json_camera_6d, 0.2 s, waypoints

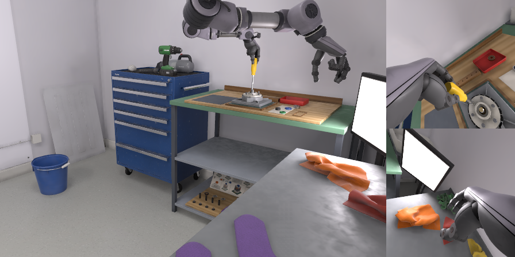R 442 -165 1005, -2 96 29, 100 2 -1, 53, tips 15 13 124, 24 81 125, 5 81 126, -11 40 66, -27 38 59. L 368 -400 1828, 1 97 26, -59 22 -77, 21, tips 16 -25 124, 22 -61 126, 5 -61 124, -12 -43 55, -28 -40 51. Base. Camera 1243, 1 -96 -29
{"right": {"position": [0.442, -0.165, 1.005], "rotation": [0.020, -0.288, 0.957, 1.000, 0.022, -0.015], "gripper": 0.053, "thumb": [0.015, 0.013, 0.124], "index": [0.024, 0.081, 0.125], "middle": [0.005, 0.081, 0.126], "ring": [-0.011, 0.040, 0.066], "little": [-0.027, 0.038, 0.059]}, "left": {"position": [0.368, -0.400, 1.828], "rotation": [0.804, 0.142, -0.577, -0.594, 0.215, -0.775], "gripper": 0.021, "thumb": [0.016, -0.025, 0.124], "index": [0.022, -0.061, 0.126], "middle": [0.005, -0.061, 0.124], "ring": [-0.012, -0.043, 0.055], "little": [-0.028, -0.040, 0.051]}, "base": [0.000, 0.000, 0.000]}

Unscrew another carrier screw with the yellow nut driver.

{"right": {"position": [0.442, -0.165, 1.005], "rotation": [0.021, -0.287, 0.958, 1.000, 0.021, -0.015], "gripper": 0.053, "thumb": [0.015, 0.012, 0.124], "index": [0.024, 0.081, 0.125], "middle": [0.005, 0.081, 0.126], "ring": [-0.011, 0.040, 0.066], "little": [-0.027, 0.038, 0.059]}, "left": {"position": [0.369, -0.402, 1.827], "rotation": [0.399, 0.219, -0.890, -0.917, 0.101, -0.386], "gripper": 0.007, "thumb": [0.020, -0.064, 0.107], "index": [0.020, -0.042, 0.117], "middle": [0.005, -0.041, 0.113], "ring": [-0.012, -0.043, 0.055], "little": [-0.027, -0.040, 0.051]}, "base": [0.000, 0.000, 0.000]}
